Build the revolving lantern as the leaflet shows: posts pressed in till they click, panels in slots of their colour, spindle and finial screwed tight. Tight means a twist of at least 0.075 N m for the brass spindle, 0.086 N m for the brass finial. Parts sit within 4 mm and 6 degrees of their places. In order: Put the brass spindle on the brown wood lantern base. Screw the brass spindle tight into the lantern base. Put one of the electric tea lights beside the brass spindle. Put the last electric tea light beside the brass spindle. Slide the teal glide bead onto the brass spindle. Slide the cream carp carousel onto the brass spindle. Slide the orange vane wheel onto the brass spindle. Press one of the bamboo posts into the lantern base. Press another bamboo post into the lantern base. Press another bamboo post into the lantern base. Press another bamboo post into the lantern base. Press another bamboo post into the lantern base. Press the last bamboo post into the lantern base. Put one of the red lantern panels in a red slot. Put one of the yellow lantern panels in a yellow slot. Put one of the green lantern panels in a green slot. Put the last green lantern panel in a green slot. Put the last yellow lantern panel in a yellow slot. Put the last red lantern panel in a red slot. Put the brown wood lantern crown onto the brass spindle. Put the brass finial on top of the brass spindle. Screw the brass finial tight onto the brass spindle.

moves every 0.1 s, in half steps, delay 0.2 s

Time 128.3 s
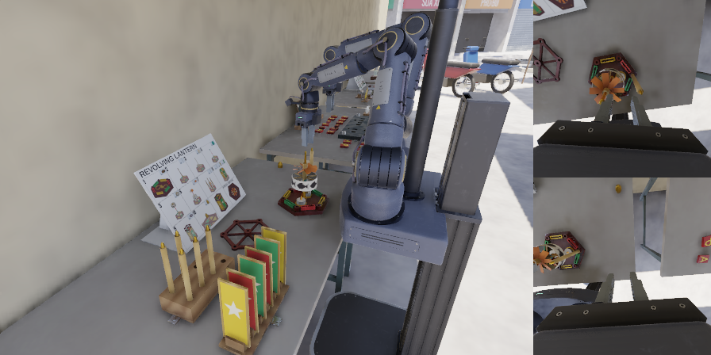C525 R569579588500600500544500590028e632499546 L535597529500600500563500577032e588509479

L443498408500494500500
L443500408498494500500
L443500406498494502500
L443500406500492502500e467484470
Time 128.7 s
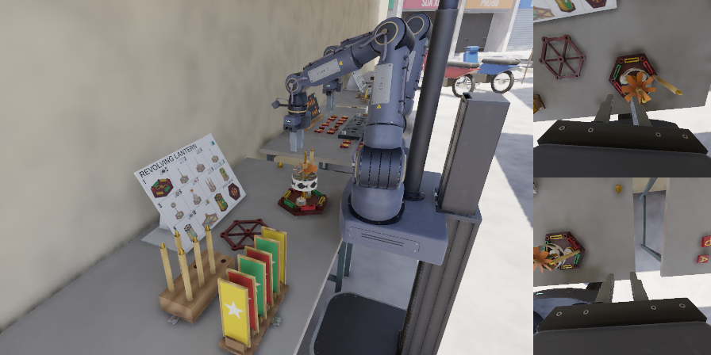C525 R569579588500600500544500590028e632499546 L522596510500600500560500580032e581504471

L443500408500492500500e466486475
L441500407498494500500e460488476
L443502408498494500500e459490474
L443502406500494500500e458490475
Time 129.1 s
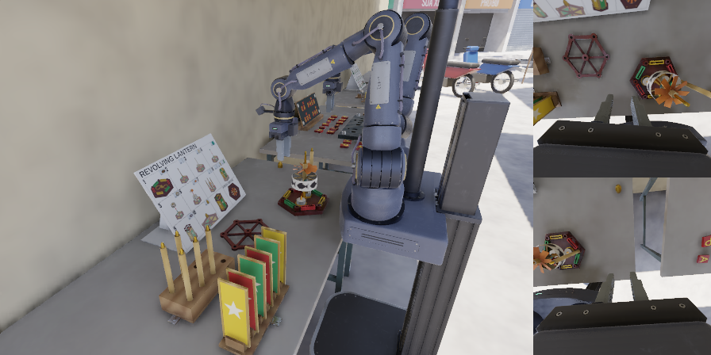C525 R569579588500600500544500590028e632499546 L511596492500600500556500583032e575501466

L444502406500494500500
L445504408500494502500
L445506408
L443506406498496500500
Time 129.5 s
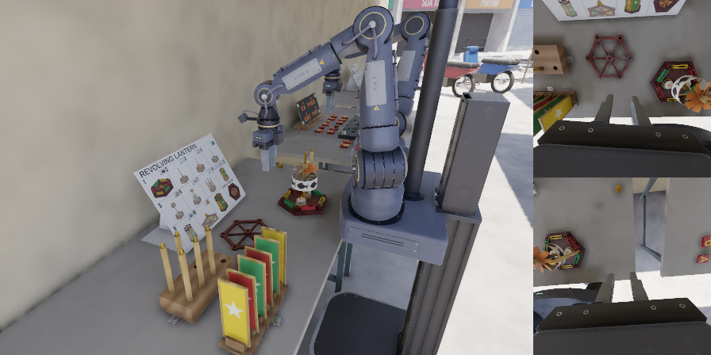C525 R569579588500600500544500590028e632499546 L497597471500600501552499586032e563498458

L445506408498494500500e446506485
L445508408e445508483
L445510408500496500500e442512478
L444510406e440514476
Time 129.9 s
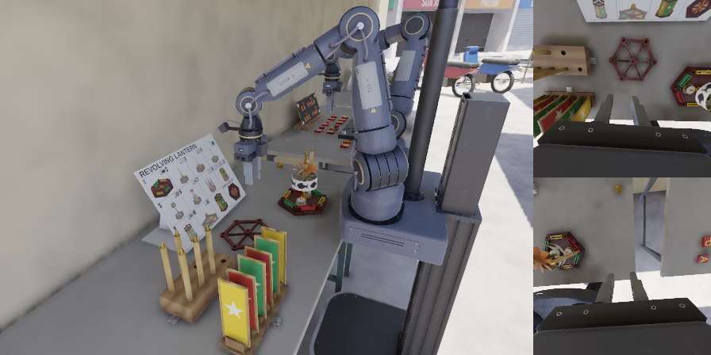C525 R569579588500600500544500590028e632499546 L484599451500600500549500587032e551499453

L446510405500496502500e438516479
L447510409
L448510411498498500500
L450510413498496500500
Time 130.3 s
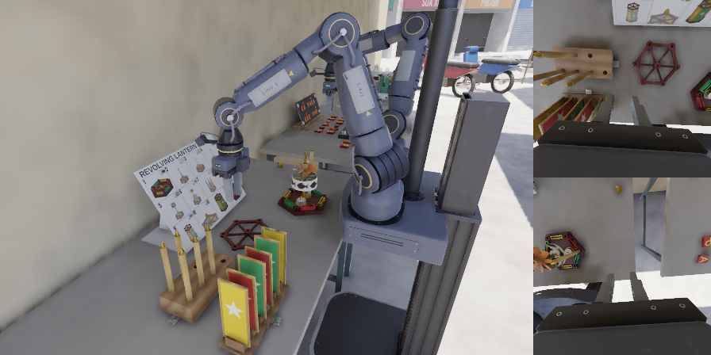C525 R569579588500600500544500590028e633499546 L472601431500600501547499588032e537503448

L454510422
L466506438
L476504454500498502500
L489502478
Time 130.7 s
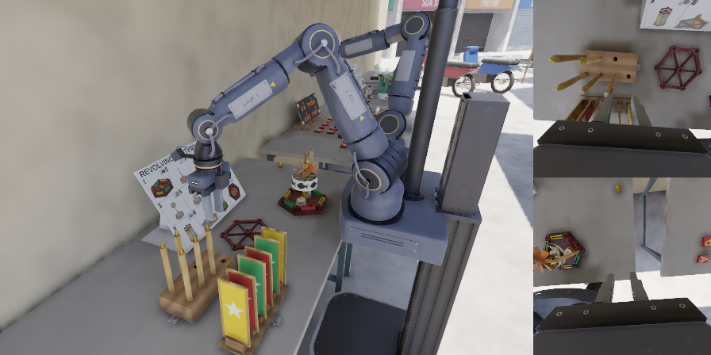C525 R569579588500600500544500590028e633499546 L462603415500600500545500589032e527507443

L499500494e493506506
L502498500
hold
hold
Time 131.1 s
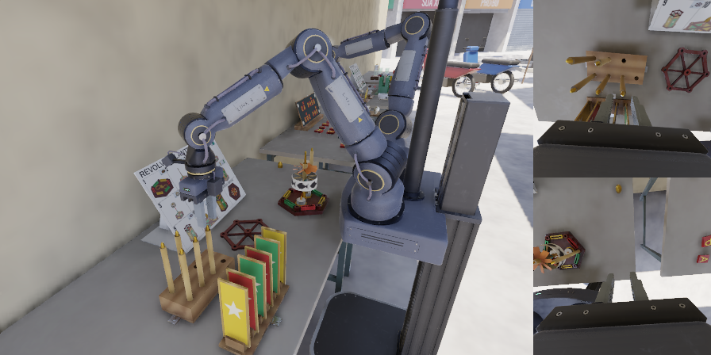C525 R569579588500600500544500590028e633499546 L460604411500600500545500590032e523510442

hold
hold
L502500502
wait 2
L502498500
hold
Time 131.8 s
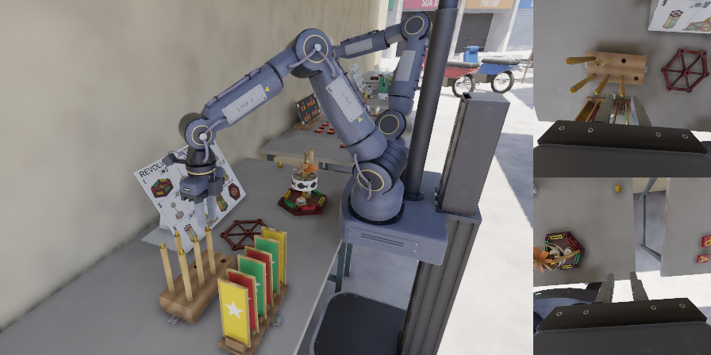C525 R569579588500600501544499590028e633499546 L460604411500600500544500590032e523510442

L502510500
L502528500
L502548498
L500560500
L500558500500500500500
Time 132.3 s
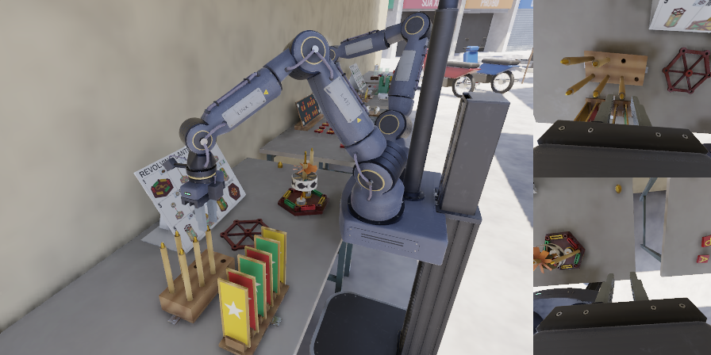C525 R569579588500600501544500590028e633499546 L460608411500600500544500590032e522511442

L502548500
L502532500
hold
L502500500
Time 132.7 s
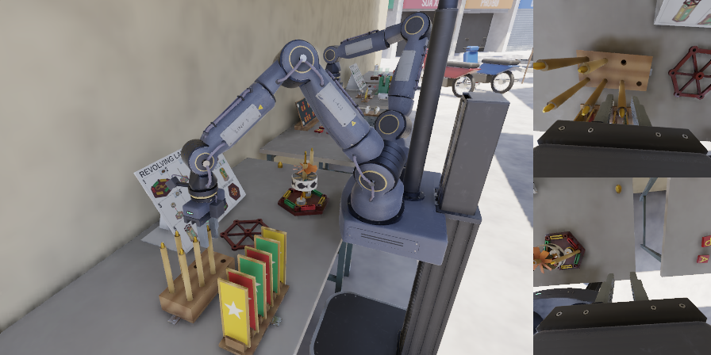C525 R569579588500600501544500590028e633499546 L460621412500600500544500590032e515516442

hold
hold
L502500500500500500468
hold
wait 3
